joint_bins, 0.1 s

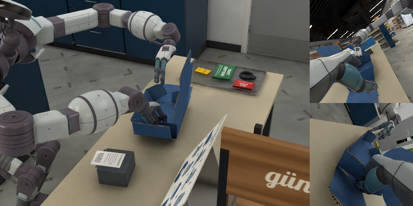R joints 133 45 -104 102 87 -38 -37, 827 -85 33, 49 -10 -87, 6 100 -8, 0, tips 22 49 152, 28 67 154, 7 64 153. L joints 115 60 -81 88 146 -62 -76, 762 227 87, 2 -46 -89, -5 88 -46, 87, tips 54 -21 154, 31 -131 151, 6 -124 155. Torso joints 278. Base. Camera 1119 -1366 1084, -20 80 -57, 98 21 -4

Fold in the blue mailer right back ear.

128 128 128 128 128 128 128 0 128 128 128 128 128 128 128 128 128 128 128 128 128 128 128 128 108 121 105 112 129 126 127 128 116 118 128 128 128 128
